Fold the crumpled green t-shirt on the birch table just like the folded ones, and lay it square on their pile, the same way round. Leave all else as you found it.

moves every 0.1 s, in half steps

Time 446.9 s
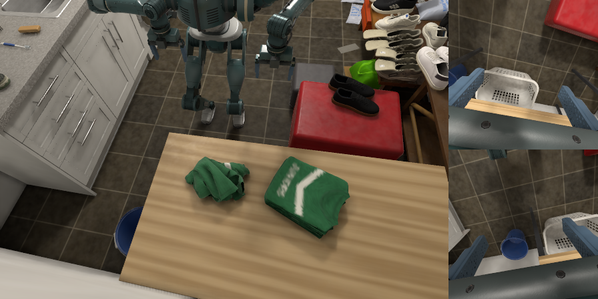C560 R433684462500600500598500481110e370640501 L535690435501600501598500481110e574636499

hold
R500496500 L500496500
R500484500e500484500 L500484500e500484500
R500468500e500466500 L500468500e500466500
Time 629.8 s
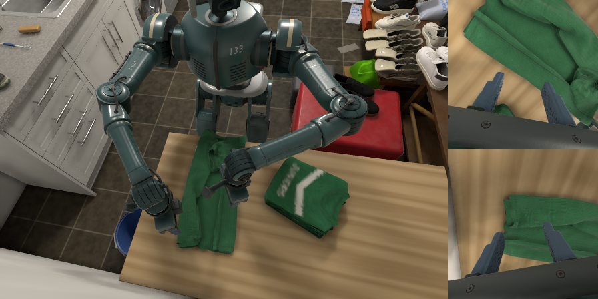C560 R448697301507600494479507597053e413638372 L490696318483599500474495597054e568639351

R498496500507530493500 L491496435496534509500
R500496500506530493496 L493498435494532509496
R500494500506530491500 L493498433494532507500
R498494500506530491496 L491498433496534507496
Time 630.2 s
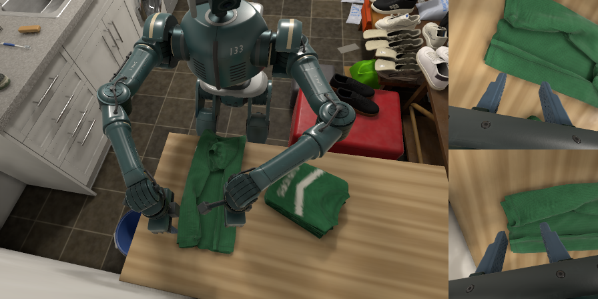C560 R448696301512599496502503600045e414638372 L488695304477597503499497600046e561642349

R500496500508530491500 L491500435496534507500
R500496500507528493500 L494498440494532507500
R500498500503516496500 L497498463497520505500
R500498500 L499500485
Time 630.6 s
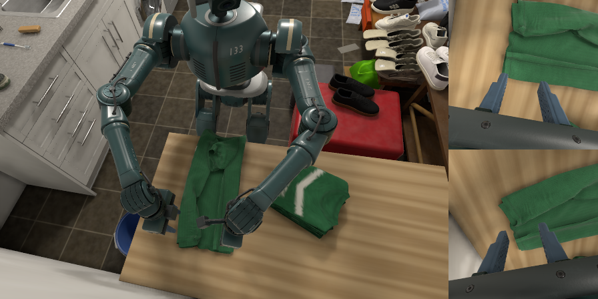C560 R448696301515599498518499598045e413638372 L487695294474596506518499598045e550645347

hold
hold
hold
B502500500
B504500500
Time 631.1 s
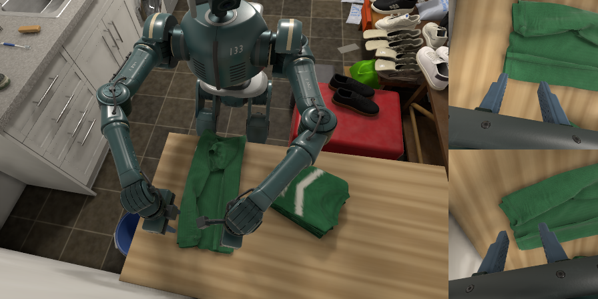C560 R448695300515599498518500598045e413638372 L487695293474596506518499598045e550645347

B507500500
B507500500
L500500500 B505500500
hold
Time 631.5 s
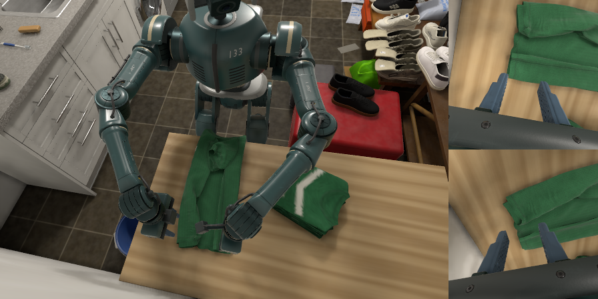C560 R447695297515599498518500598045e413638369 L486695290474596506518499598045e550645345

hold
hold
hold
hold
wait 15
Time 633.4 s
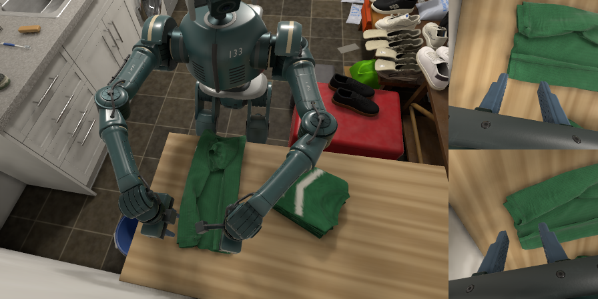C560 R447695298515599498518500598045e413638369 L486695291474596506518499598045e550645345

R500506500 L500506500
R500520500e500518500 L500520500e500518500
R500536500e500536500 L500536500e500536500
R500548500e500546500 L500548500e500546500
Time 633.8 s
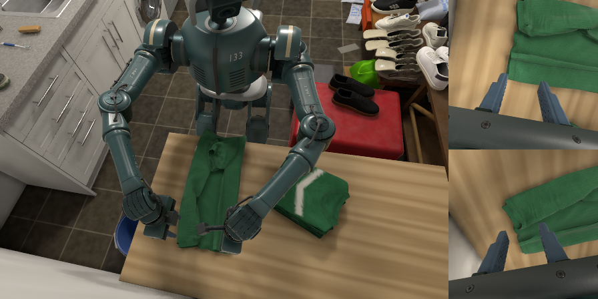C560 R447700298515599498518500598045e413642369 L486699291474596506518499598045e550649345

R500552500e500548500 L500552500e500548500
R500548500e500546500 L500548500e500546500
R500544500e500546500 L500544500e500546500
R500540500e500544500 L500540500e500544500
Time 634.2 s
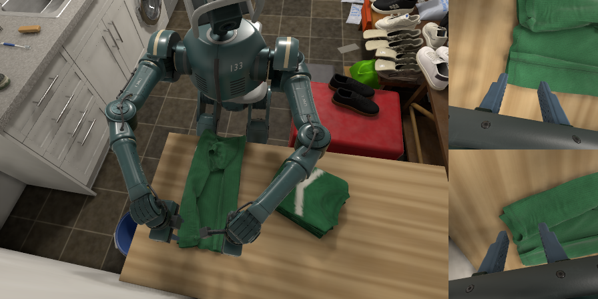C560 R447712298515599498518500598045e413653369 L486711291474596506518499598045e550659345

R500532500e500538500 L500532500e500538500
R500518500e502524500 L500518500e500524500
hold
hold
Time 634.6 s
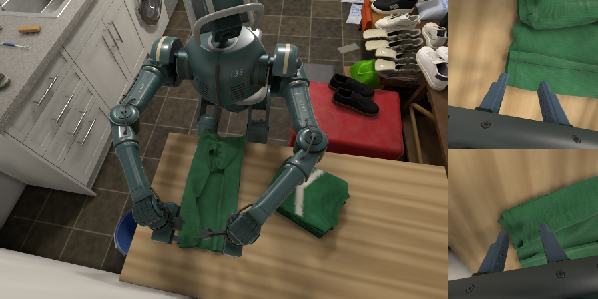C560 R447715298515599498518500598045e413658369 L486715291474596505518499598045e550665345

L500500500
hold
hold
R499506496 L501508496
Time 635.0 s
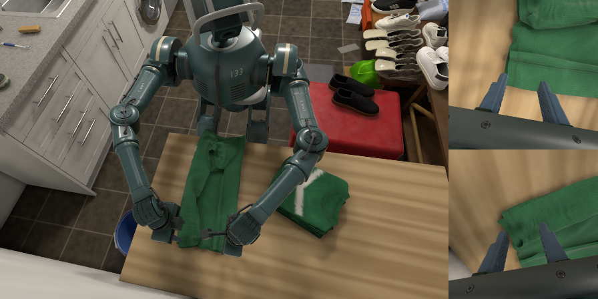C560 R447715298515599498518500598045e413658369 L486715290474596506518499598045e550665345

R500516490 L500516492
R501522484 L498522489
R502522482 L499524487500500500497
R501522484 L499524487
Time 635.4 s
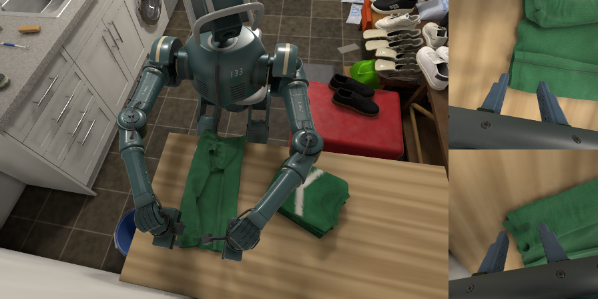C560 R447719295515599498518499598045e417662368 L486719288473596506518499598042e547667344

R501524484 L500524488498500500500
R501524484 L499524487
R501524484 L499524487
R500516488 L500518492
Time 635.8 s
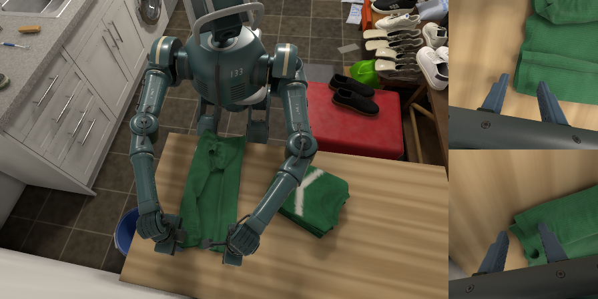C560 R447725291515599498518499598045e426667366 L486725285474596505518500598042e544670344

hold
hold
hold
hold
R500506500500500502500 L500504498
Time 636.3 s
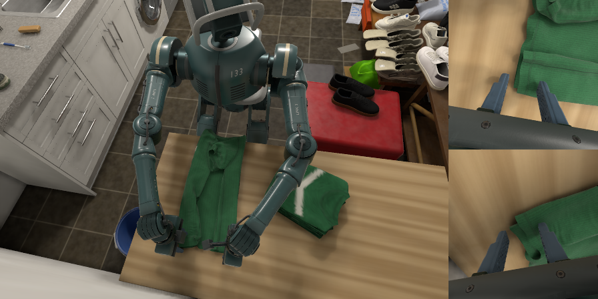C560 R448725291515599498518500598045e428668366 L486725285474596505518500598042e543670344

R498510500 L500508498
R500512500 L498512500
R500510500 L500510500
R500512500 L500510500
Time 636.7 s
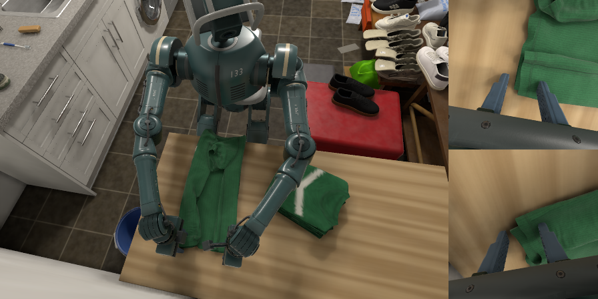C560 R447727291514599497518500598045e428669366 L486727285474596505518500598042e543671344

R500510500 L500510498
R500506500 L500508500
hold
hold
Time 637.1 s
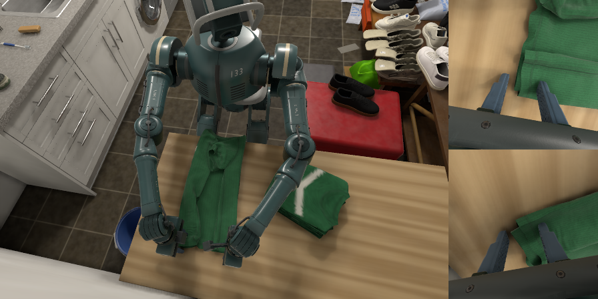C560 R447728291514599497518500598045e428669366 L486728285474596505518500598042e543672344

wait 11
R502508500
R502510498498500500495 L500504500500500500495
hold
hold
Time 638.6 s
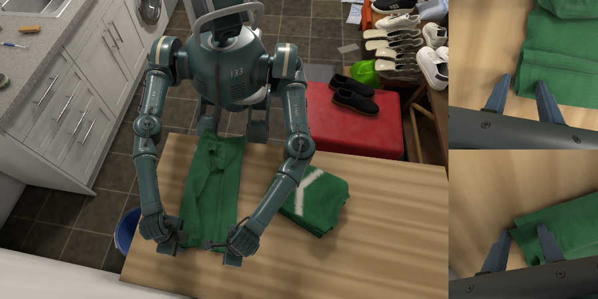C560 R447728291515599497518500598040e427669366 L486728285474596505518500598038e543672344

R500510498
R500510498500500500497
R500510498500500500490
R501510496500500500495 L498504498500500498494
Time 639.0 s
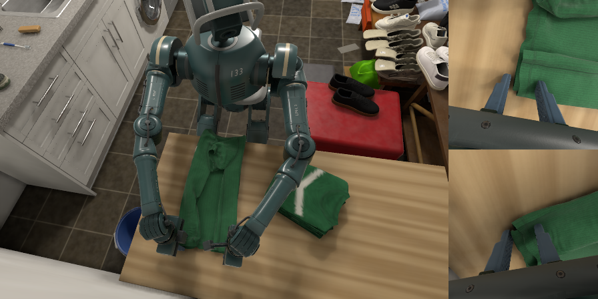C560 R448728291515599498518500598030e428669366 L486728285474596505518500598037e543672344

R499510496498500500504
L500502498500500500500
L500502498
hold
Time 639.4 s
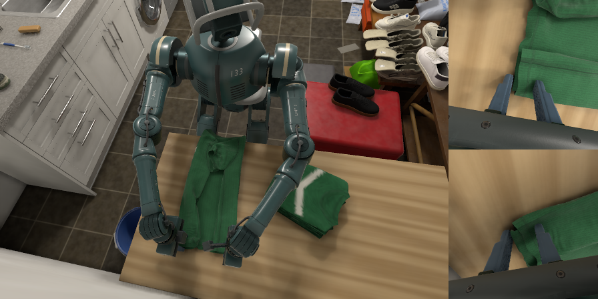C560 R448728291515599497518500598034e427669366 L486729285474596505518500598032e542672344

hold
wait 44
R500510498500500500490 L498504498500500500492
R500510498500500500490
R500510500500500500490
